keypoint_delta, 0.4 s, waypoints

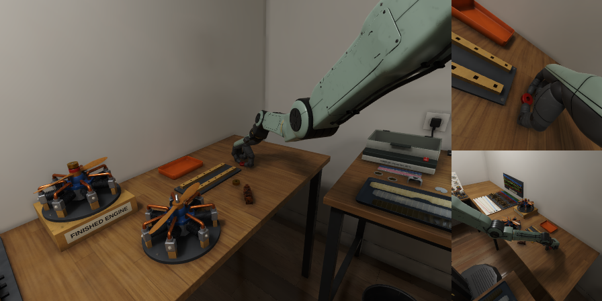R 55 478 981, 0 100 0, -61 0 79, 14, tips 22 32 128, 23 78 129, 8 53 89, -13 49 78. Base. Camera 475, -2 38 93, 100 5 0

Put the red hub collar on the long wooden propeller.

R499485498492499510509499488t501506498i501495499m500499493r500500494 B500500500
